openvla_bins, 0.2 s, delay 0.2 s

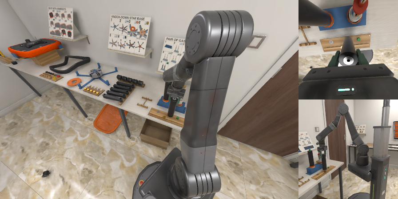R 179 15 767, 0 69 72, 90 31 -30, 51. Base. Camera 744, 0 -70 -72

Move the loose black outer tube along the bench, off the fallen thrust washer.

128 130 131 128 127 127 93 128 128 128
